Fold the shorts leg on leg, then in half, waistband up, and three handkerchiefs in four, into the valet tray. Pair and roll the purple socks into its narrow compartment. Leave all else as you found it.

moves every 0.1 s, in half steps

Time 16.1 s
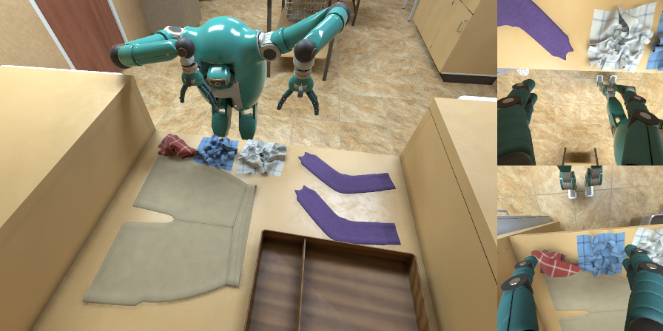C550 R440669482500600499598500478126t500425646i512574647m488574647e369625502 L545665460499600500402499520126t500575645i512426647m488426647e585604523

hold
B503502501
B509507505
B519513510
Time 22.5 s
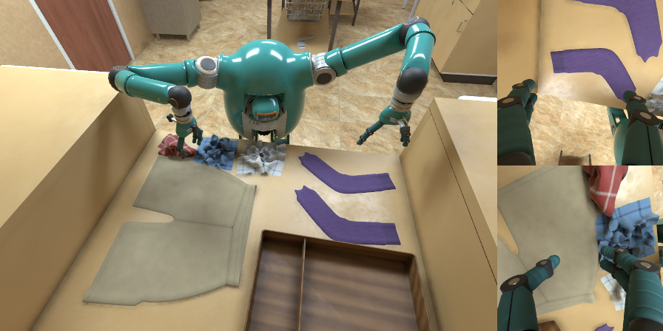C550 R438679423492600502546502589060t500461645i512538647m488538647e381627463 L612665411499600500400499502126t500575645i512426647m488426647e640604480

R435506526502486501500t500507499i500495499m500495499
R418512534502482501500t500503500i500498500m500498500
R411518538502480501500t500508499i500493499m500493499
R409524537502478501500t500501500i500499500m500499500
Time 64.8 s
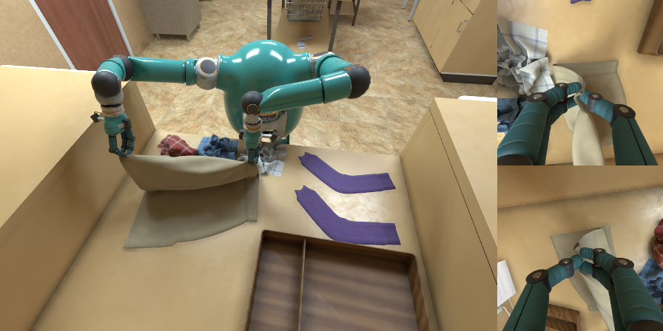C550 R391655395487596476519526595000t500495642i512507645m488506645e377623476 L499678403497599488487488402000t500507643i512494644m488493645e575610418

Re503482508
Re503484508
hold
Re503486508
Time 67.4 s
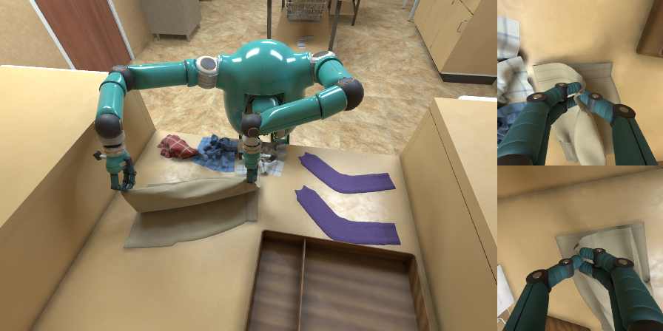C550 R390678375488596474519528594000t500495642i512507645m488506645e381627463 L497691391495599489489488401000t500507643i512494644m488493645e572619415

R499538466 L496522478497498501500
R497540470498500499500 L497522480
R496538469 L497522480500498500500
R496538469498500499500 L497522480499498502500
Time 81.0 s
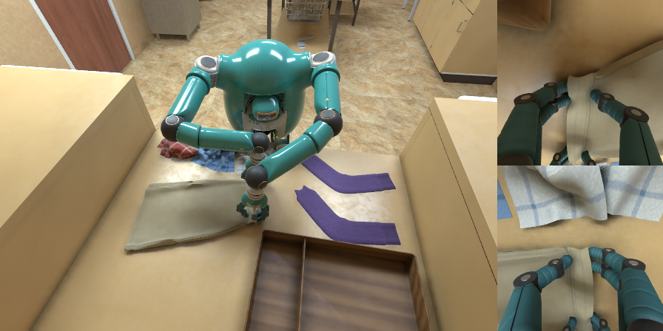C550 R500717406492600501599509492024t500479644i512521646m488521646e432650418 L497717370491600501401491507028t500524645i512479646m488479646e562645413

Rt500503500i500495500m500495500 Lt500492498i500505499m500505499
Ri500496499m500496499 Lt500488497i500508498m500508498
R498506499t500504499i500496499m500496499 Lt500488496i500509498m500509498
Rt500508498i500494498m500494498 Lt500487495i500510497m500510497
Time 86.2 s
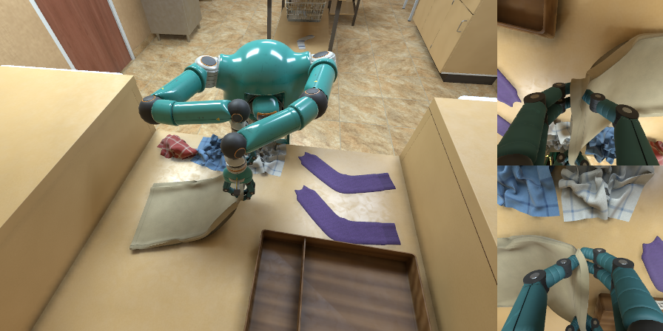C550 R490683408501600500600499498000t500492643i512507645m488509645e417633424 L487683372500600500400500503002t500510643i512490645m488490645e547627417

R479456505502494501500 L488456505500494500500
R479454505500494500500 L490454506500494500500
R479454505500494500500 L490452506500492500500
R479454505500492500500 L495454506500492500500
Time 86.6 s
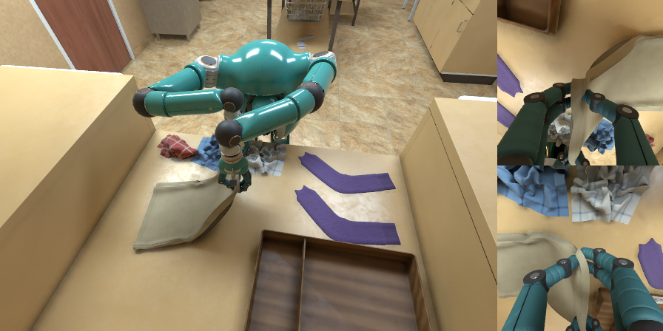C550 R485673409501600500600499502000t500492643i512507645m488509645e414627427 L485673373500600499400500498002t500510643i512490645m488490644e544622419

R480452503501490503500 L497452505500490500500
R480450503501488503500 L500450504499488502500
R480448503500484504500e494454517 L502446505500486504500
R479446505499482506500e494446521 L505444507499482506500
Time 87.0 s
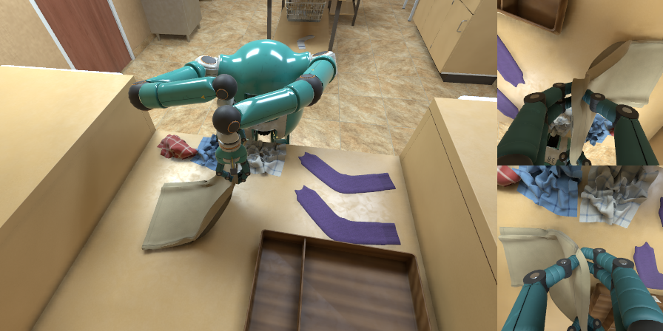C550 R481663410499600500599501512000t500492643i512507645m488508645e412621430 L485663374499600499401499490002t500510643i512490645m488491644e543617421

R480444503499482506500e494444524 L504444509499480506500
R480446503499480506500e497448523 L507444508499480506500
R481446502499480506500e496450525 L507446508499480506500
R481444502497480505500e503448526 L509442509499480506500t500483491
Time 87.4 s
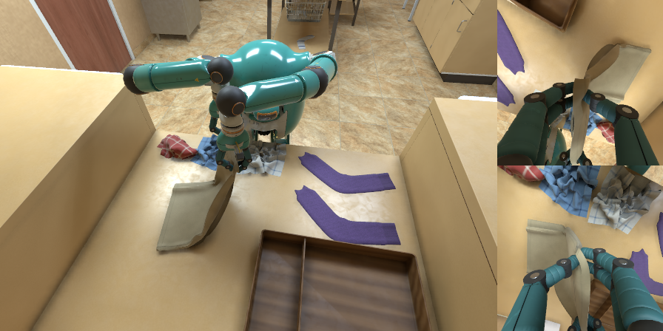C550 R477652411495600499597505524000t500492643i512507645m488508645e411609435 L486652376495600498403495477002t500510643i512491645m488491644e546611422

R483444503499480506500e504448527 L508442511499480506500
R486446502498480508500e505452525 L508448511499480506500
R489448499495480509500e507456522 L509450509496480507500t500483492
R489450499493478510500 L509450509495480511500
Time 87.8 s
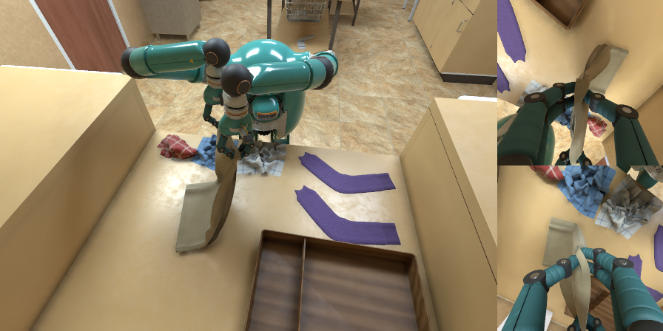C550 R473639411490599496591511540000t500492643i512507645m488508645e412599440 L487639378490599495409489461002t500510643i512491645m488491644e550604424

R492452498490478511500 L511448510493480514500i500514494
R491456495489480512500 L513454509493480514500t500483491m500513494
R491454495489480512500 L515454510493480514500
R491454495489478512500e510438550 L513454509493480514500m500514495
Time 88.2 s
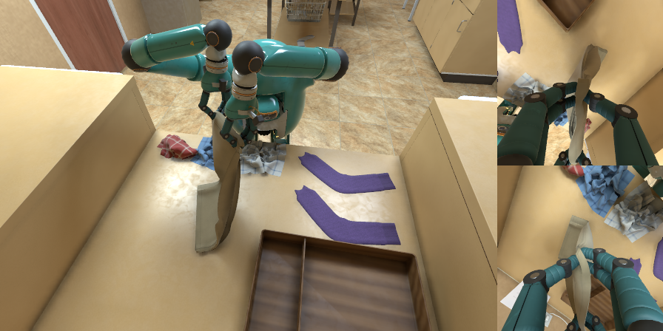C550 R471629410483598486582522552000t500492643i512507645m488508645e414595442 L490629380481597487417478449002t500510643i512491645m488491644e560599425

R492456494489478512500e511430557 L515454510493480514500
R491454495487480512500e508454542 L517454511493480514500m500514494
R495454493487480512500e510466530 L515448510490480515500t500482491i500515494
R493464487489480512500e506480519 L513464505493480514500
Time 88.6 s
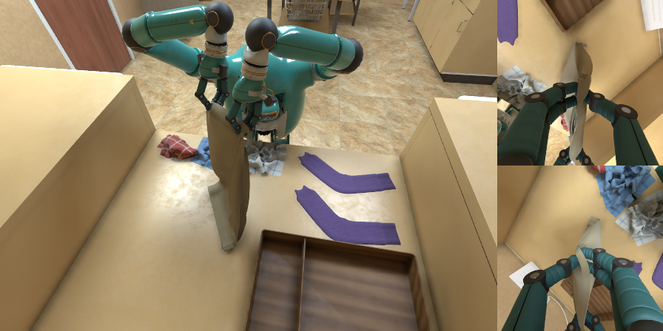C550 R469619408477594475571533562000t500492643i512507645m488508645e416584452 L493619382474594478429466439001t500510643i512491645m488491645e569595426

R495458488489480512500 L513458505491480513500
R496458491488480510500 L512458506491482513500m500514493
R497460492487480509500 L512458506489482512500i500515493
R496460489484480510500 L512458506487484512500t500481490
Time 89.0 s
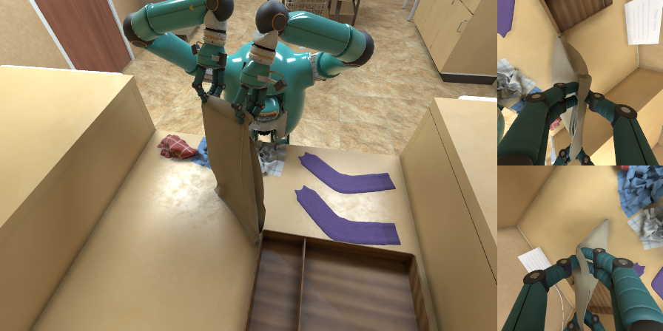C550 R468610405475590464558544568000t500492643i512507645m488508645e417581454 L495610383469589468441455432001t500510644i512491645m488491645e575591429

R499460488484482510500 L511460505486484511500
R500462487485482508500 L511462505486484511500m500514494
R500462487485482508500 L509460505486484511500
R498464486483482507500 L509462505487484512500
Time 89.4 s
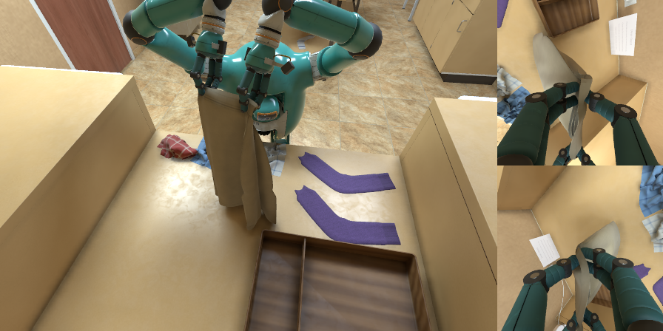C550 R468602402475583450545555570000t500492643i512507645m488508645e417580456 L497602383467583455454444432001t500510644i512491645m488491645e580587433

R498464486483484507500e495494515 L509464505488484510500
R498466486485484508500e495494513 L510464503487486509500
R499466484486484506500e495496509 L511466501487486509500
R499466484486484506500 L512466504486486511500
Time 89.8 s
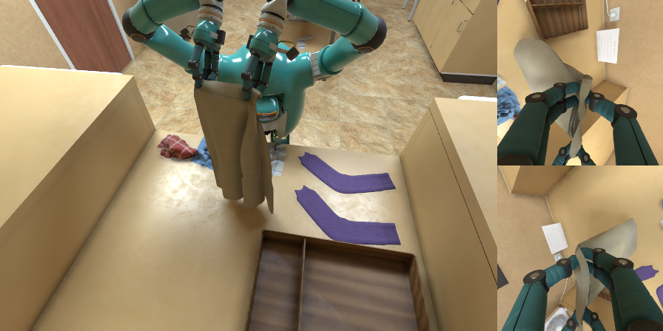C550 R468594399478576438534565568000t500492643i512507645m488508645e416579458 L499594384467575443465434433001t500510644i512491645m488492645e583584436

R500470482486484506500 L511470501488486510500
R503472481486484506500 L512470499487486507500
R504472479485484503500 L511468496486486506500
R504472479485484503500 L511470496486486506500
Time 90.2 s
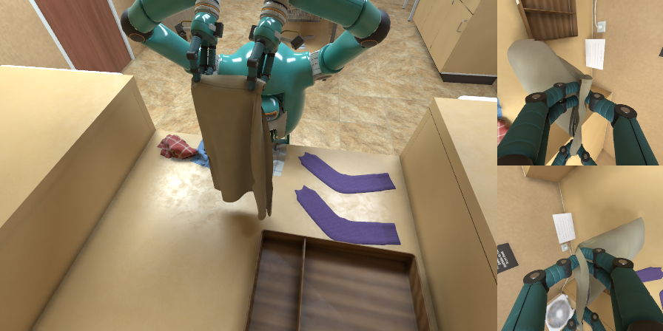C550 R468587394483568429523573564000t500492643i512507645m488508645e414579459 L502587383469567433476426437001t500510644i512491645m488492645e585581439

R506474479487484504500 L512472495488486505500
R507474477487486503500 L514474494488488505500
R508476475486486502500 L513476491487488504500
R509478478487486503500 L513478493487490504500
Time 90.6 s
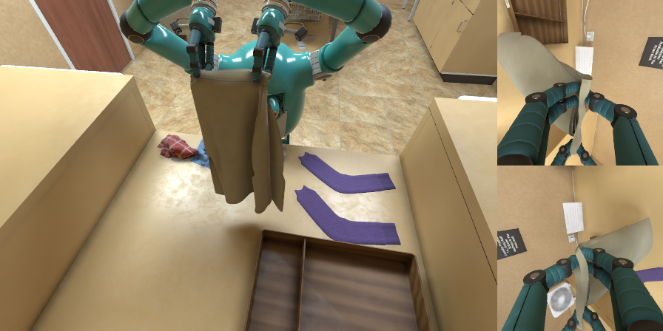C550 R470582389490560421515580559000t500492643i512507645m488508645e413580458 L505582381473560425485420442001t500510644i512491645m488492645e586579442

R506486488492492503500 L506484496492494503500
L503494499e501494507
hold
hold
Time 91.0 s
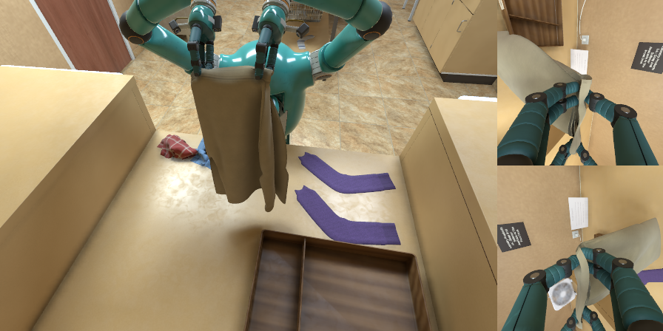C550 R471580387492557419512582556000t500492643i512507645m488508645e413581458 L506580381475557422487418444001t500510644i512491645m488492645e586578443

hold
hold
hold
hold
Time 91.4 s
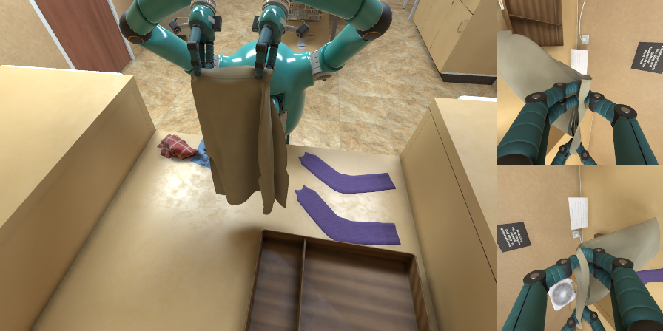C550 R471580387492557418512582556000t500492643i512507645m488508645e413581458 L505580381475557422487418444001t500510644i512491645m488492645e586578443

hold
hold
hold
hold
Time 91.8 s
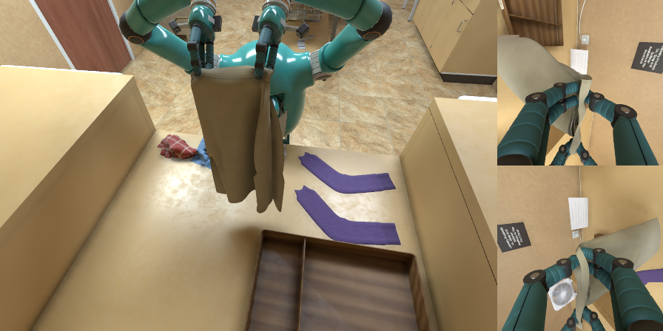C550 R470580387492557418512582556000t500492643i512507645m488508645e413581458 L506580381475557422487418444001t500510644i512491645m488492645e586578443

hold
hold
hold
hold
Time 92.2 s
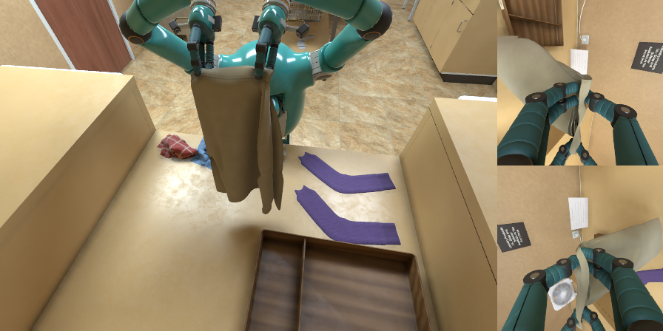C550 R470580387492557418512582556000t500492643i512507645m488508645e413581458 L506580381475557422487418444001t500510644i512491645m488492645e586578443

hold
hold
hold
hold
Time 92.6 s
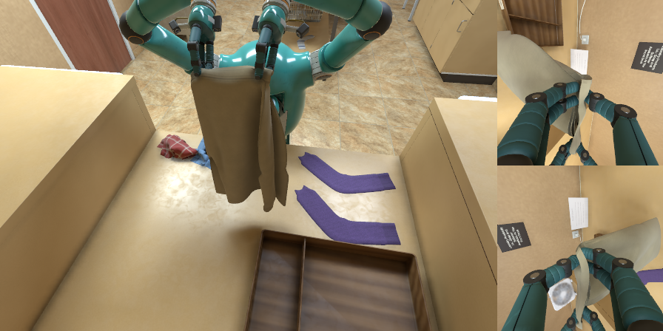C550 R470580387492557418512582556000t500492643i512507645m488508645e413581458 L506580381475557422487418444001t500510644i512491645m488492645e586578443

hold
hold
hold
hold
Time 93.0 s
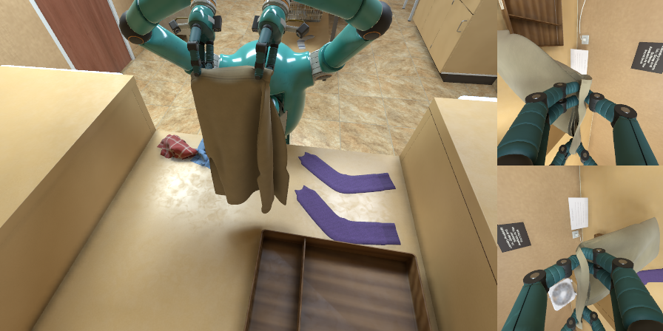C550 R470580387492557418512582556000t500492643i512507645m488508645e413581458 L506580381475557422487418444001t500510644i512491645m488492645e586578443

hold
hold
hold
hold
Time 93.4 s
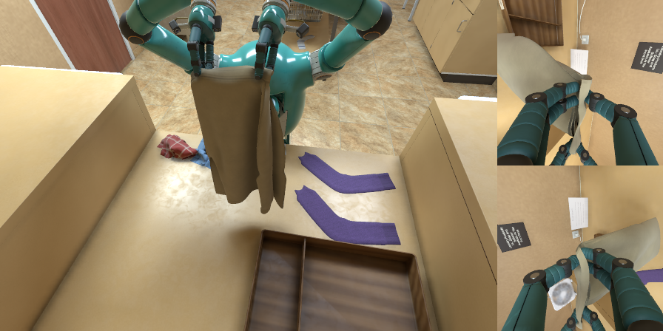C550 R470580387492557418512582556000t500492643i512507645m488508645e413581458 L505580381475557422487418444001t500510644i512491645m488492645e586578443

hold
hold
hold
hold
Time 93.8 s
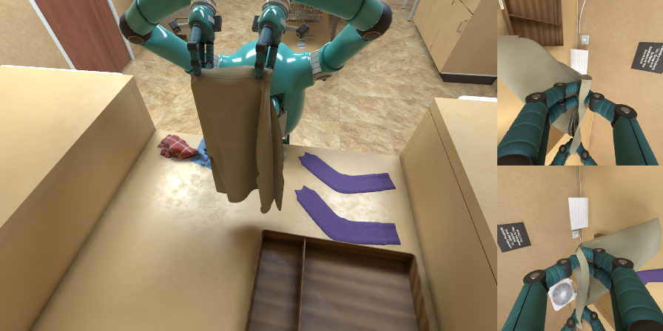C550 R470580387492557418512582556000t500492643i512507645m488508645e413581458 L505580381475557422487418444001t500510644i512491645m488492645e586578443

hold
hold
hold
hold
hold
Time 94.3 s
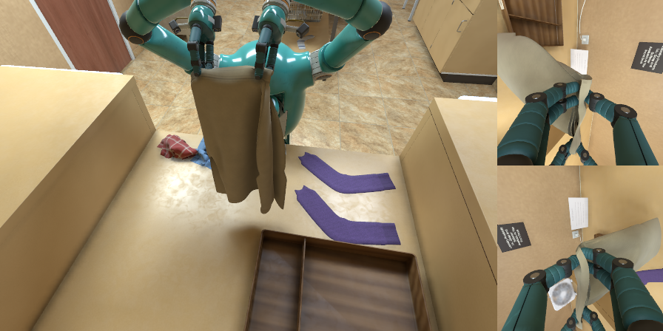C550 R470580387492557418512582556000t500492643i512507645m488508645e413581458 L506580381475557422487418444001t500510644i512491645m488492645e586578443

hold
hold
hold
hold
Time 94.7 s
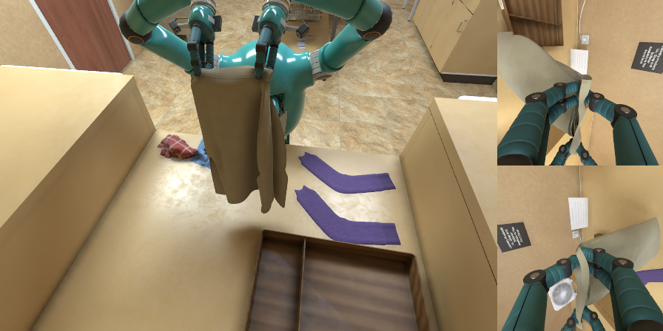C550 R470580387492557418512582556000t500492643i512507645m488508645e413581458 L506580381475557422487418444001t500510644i512491645m488492645e586578443

hold
hold
hold
hold
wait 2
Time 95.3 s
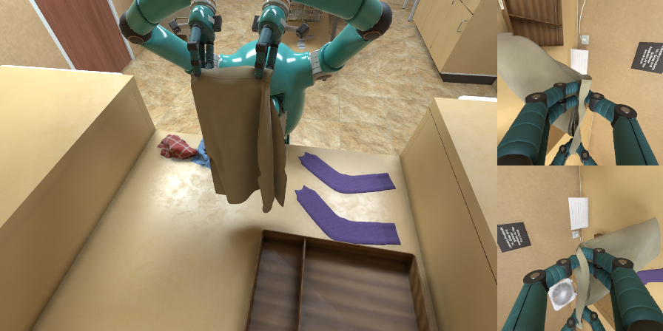C550 R470580387492557418512582556000t500492643i512507645m488508645e413581458 L506580381475557422487418444001t500510644i512491645m488492645e586578443

R503502499500500496500 L502496501500498496500
R505504498502500492500 L504494500500496491500
R505506498503500490500 L504492500500494487500
R507506499502500487500 L505494498499494484500
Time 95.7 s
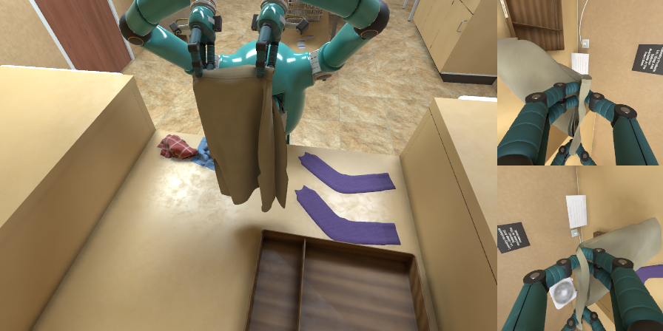C550 R471581387494559419516580557000t500492643i512507645m488508645e413581458 L506579380480559421484419444001t500510644i512491645m488492645e584577444

R507506499502500487500 L505492498499494484500
R507506499502500487500 L507490499499494484500m500515494
R507506499502500487500 L507490499499494484500
R507508499502500487500 L507492499499492484500i500516493
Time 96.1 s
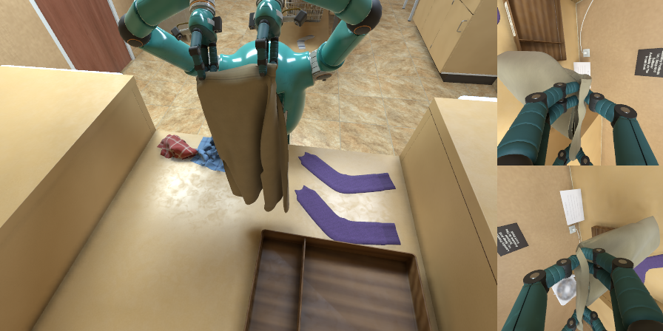C550 R473582387500560420523578558000t500492643i512507645m488508645e412583457 L508577380491560421476421443001t500510644i512491645m488492645e579575445

R508508497501500489500 L505492498499492484500
R507506499501500489500 L505492498499494484500
R507506499501500489500 L506492501501496485500
R507506499501500489500 L506492501500496487500
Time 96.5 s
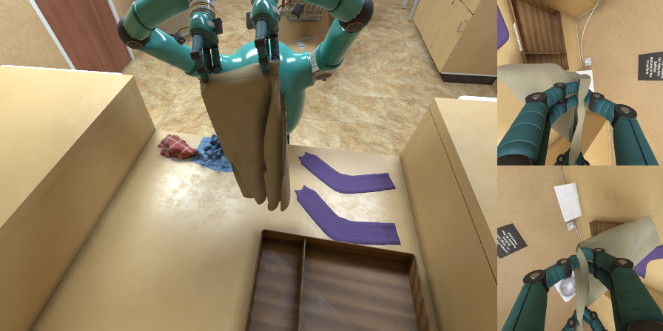C550 R475584386505561421530575559000t500492643i512507645m488508645e411584456 L510576380501561421470425442001t500510644i512491646m488492645e573573447

L504496502499496493500
hold
hold
hold
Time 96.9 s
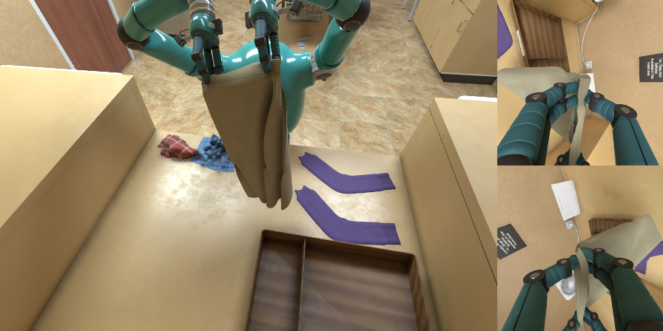C550 R476584386506561421532574559000t500492643i512507645m488508645e410584456 L510575380504561421468426441001t500510644i512491646m488492645e572573447

L500498500
hold
B500500494
B500500479
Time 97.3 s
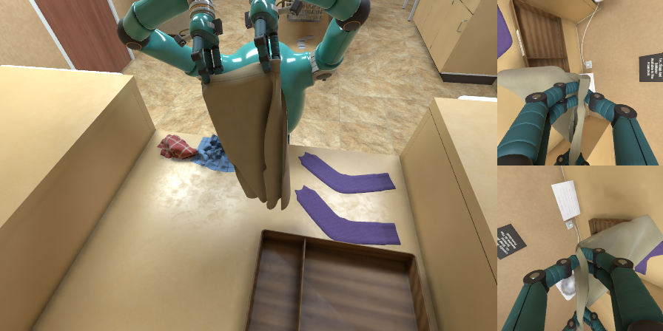C550 R475584386506561421532574559000t500492643i512507645m488508645e410584457 L509575380504561421468426441001t500510644i512491646m488492645e571573447

B501500461
B501499449
B501499448
B501500456
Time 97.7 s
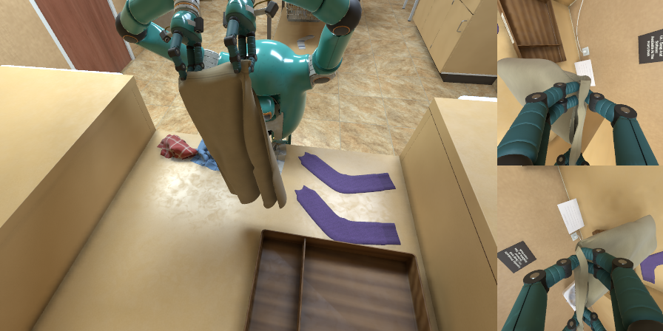C550 R459584392495561421540574554000t500492643i512507645m488508645e404584471 L492575381493561421460426446001t500510644i512491646m488492645e562573439

Lm500514493 B501500473
hold
hold
hold
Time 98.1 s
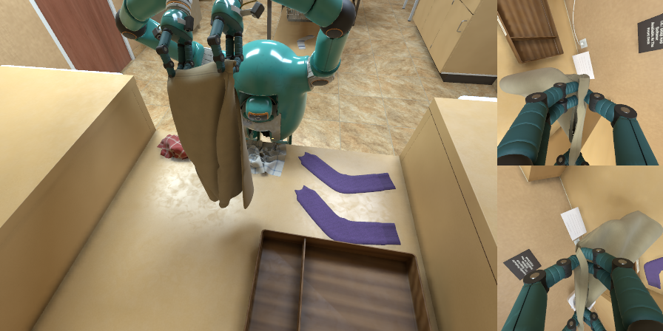C550 R454584395492561421542574552000t500492643i512507645m488508645e403584476 L486575382490561421458426448001t500510644i512491646m488493645e559573437

hold
hold
hold
hold
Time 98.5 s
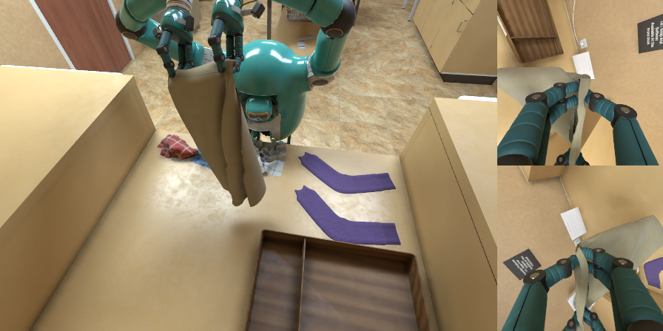C550 R454584395492561421542574552000t500492643i512507645m488508645e403584475 L486575382490561421458425448001t500510644i512491646m488492645e559573437

hold
hold
hold
R497504485501498503500 L497506487500498504500
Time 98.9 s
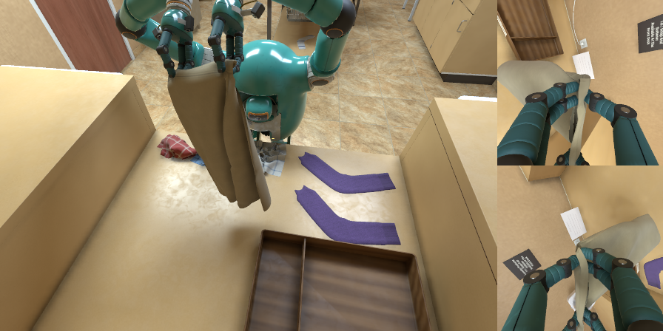C550 R454584395492561421542574552000t500492643i512507645m488508645e403584475 L486575382490561421458426448001t500510644i512491646m488492645e559573437

R493506470501496507500 L495514475501498507500
R489510461502496510500 L493522465502498510500
R490508459502494510500 L494520463503496513500
R490508457502494510500 L494520463503496513500
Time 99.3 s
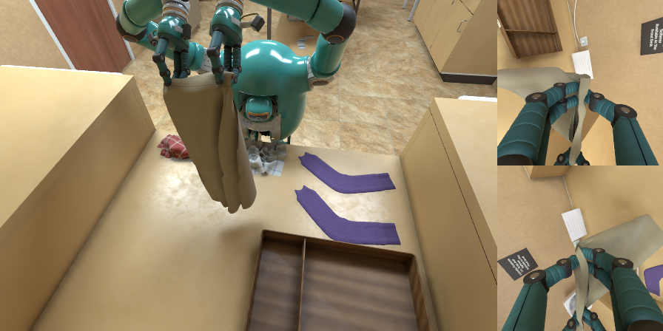C550 R452586387490561422535576555000t500492643i512507645m488508645e404585472 L485579375487561422465424446001t500510644i512491646m488492645e559575433

R489508456502494510500 L492522462503496513500
R487510455501494512500 L491524460503498513500
R486510453501494512500 L491524460502498514500
R488510453501494512500e511504483 L493524461502496514500
